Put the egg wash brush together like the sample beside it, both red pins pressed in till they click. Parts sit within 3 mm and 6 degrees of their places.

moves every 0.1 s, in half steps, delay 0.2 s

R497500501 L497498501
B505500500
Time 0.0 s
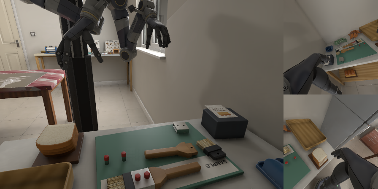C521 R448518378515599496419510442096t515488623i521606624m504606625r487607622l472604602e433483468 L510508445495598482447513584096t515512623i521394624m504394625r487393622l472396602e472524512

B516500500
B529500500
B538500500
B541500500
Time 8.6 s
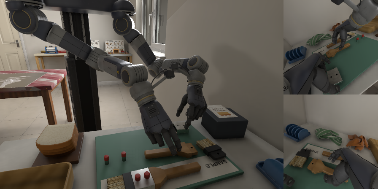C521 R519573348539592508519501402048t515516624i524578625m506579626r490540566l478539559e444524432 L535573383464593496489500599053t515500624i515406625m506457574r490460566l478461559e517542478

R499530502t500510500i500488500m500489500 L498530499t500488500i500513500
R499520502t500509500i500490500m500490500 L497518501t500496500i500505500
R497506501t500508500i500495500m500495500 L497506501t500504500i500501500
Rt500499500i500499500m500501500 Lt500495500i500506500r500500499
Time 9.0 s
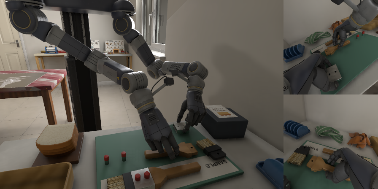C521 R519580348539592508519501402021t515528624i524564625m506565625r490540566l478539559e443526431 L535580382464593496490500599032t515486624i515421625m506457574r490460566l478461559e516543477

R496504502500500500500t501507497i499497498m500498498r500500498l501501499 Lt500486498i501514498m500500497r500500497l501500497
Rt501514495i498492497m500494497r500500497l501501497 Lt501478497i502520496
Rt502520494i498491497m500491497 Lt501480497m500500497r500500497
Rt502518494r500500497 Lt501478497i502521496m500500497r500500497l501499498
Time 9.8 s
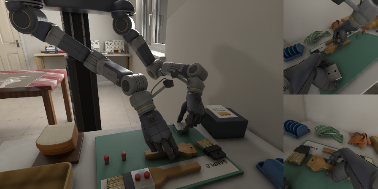C521 R519580349540591508519500402017t515531624i524562625m507563625r490540562l479540556e442527432 L535581382464593496490500599031t515486625i515424625m506457569r490460561l479460555e516543477

R436502534502484501500 L497496501m500500497r500499497l500500498
R428502536500482500500r500501497l500501498e459536538 L497486501
R428502536500482500500 L495476501
R429502537502482501500 L480466495500494500500m500499498r499499499l500499499
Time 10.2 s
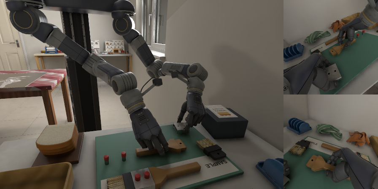C521 R508580354539591511528500404017t515530624i524562625m507562625r490540559l479540553e435534440 L535580382464593496490500599030t515486625i515423625m506457565r490460558l479460553e516543477

R431502538503480499500r500501499l500501499 L457462486500488500500
R437502533503482499500 L429476479501480498500
R450502526502486501500 L416494474500476500500t502479496m500499499r500499499l500499499e462528506
R469502517r499501499l500500499 L432514478500480500500e465524505
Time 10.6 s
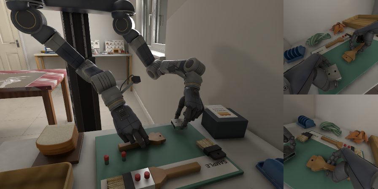C521 R493580362537591516541500409017t515530624i524562625m507562625r490541557l478541552e423543445 L529573380465593494483500599031t515486625i515423625m506456563r490459557l478459552e513545478

L460530488500488500500e470518503
R496502502 L482534494
L496528500
L499514502
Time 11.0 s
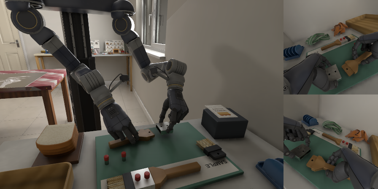C521 R488580365536591518545500411017t515530624i524562625m507562625r490542556l478542551e419545446 L517578376466593490471500596031t515486625i515423625m506455562r490458556l478458551e506550479

L496506502
hold
hold
Lt500484498i502516498r500499500
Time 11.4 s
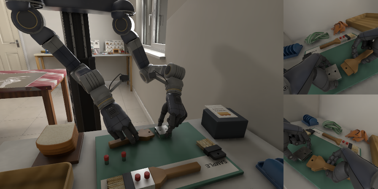C521 R488580365536591518545500411017t515530624i524562625m507562625r490542556l478542551e419545446 L517580376466593489471500596031t516485624i515423625m506455562r490458556l478458551e505550479

L497504501t500495500i501505500
Lt500501500i500499500r500501500
Lt500502500i500498500r500501500
Lt500503500i500497500
L499498502t500504500i500496500
L499494502t500511500i500488500m500501505r500501502l500502504
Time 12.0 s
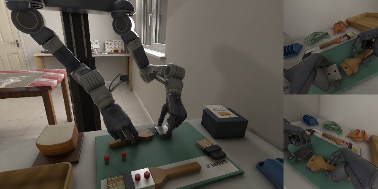C521 R488580365536591518545500411017t515530624i524562625m506562624r490542556l478542551e419545446 L517580376466593490471500596035t516488625i515421626m506455562r490459556l478458551e505550479

L497486501t500512500i500487500m500502507r500501506l500501503
L497466501m500501508r500501505l501502506
L501450498500496500500t500504500m500500506l500501503
L512448491499480502500m500500505r500500502l500500503
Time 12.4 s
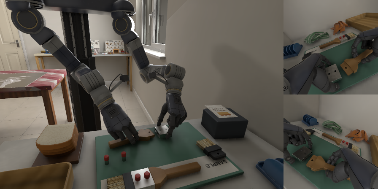C521 R488580365536591518545500411017t515530624i524562625m506562624r490542556l478542551e419545446 L516578376466593490471500596051t516498625i515409626m506456568r490460560l478459554e506550479

L527456481499460502500t499500500r500500502l500500502
L542476471499442502500r500500502
L548492466498430503500r500500502e495500476
L552498463496424502500r500500502l501500501e496498467
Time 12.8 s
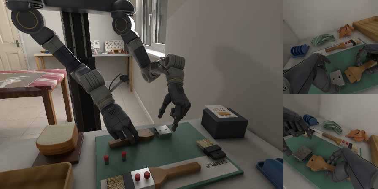C521 R488580365536591518545500411017t515530624i524562625m506562624r490542556l478542551e419545446 L522568373468593482451500587054t515501625i515407626m506457574r490460563l478460557e508549475

L553500461497422501500r500500502e499496455
L553502461497422501500l500500501e504488442
L554500460496422500500e507480432
L552498459496420500500l500501501e509470422
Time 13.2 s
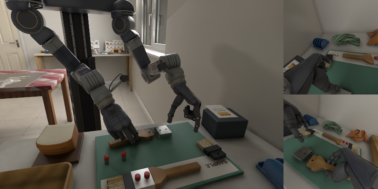C521 R488580365536591518545500411017t515530624i524562625m506562624r490542556l478542551e419545446 L534568364481592465411499546054t515501625i515407626m506457574r490460565l479460559e508547466

L549500459496422500500e507460409
L547504463496428500500e501454408
L541510466497436498500e493450413
L523518481498460499500
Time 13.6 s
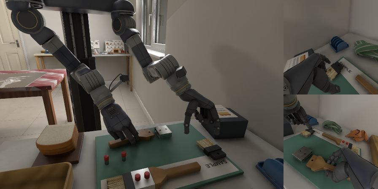C521 R488580365536591518545500411017t515530624i524562625m506562624r490542556l478542551e419545446 L547568355504591458401500489054t515501625i515407626m506457574r490460566l479461560e509539447

L506524494498486499500
L501516503
hold
hold
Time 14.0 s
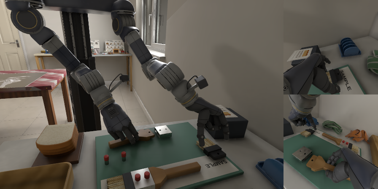C521 R488580365536591518545500411017t515530624i524562625m506562624r490542556l478542551e419545446 L552573351515590459406500465054t515501625i515407626m506457574r490460566l479461560e508535440

L497500501
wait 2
L497512501t500493500i500507500
L497524501t500489500i500511500
L499532502i500511500
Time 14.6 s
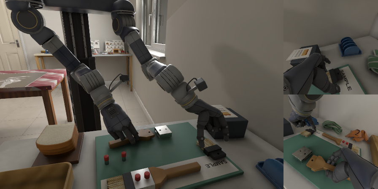C521 R488580365536591518545500411017t515530624i524562625m506562624r490542556l478542551e419545446 L552573351515590459406500465054t515501625i515407626m506457574r490460566l479461560e508536441

L499532502t500490500i500511500
L499520502t500490500i500510500
Lt500491500i500505500
Rt503519494r500501500 Lt500500499
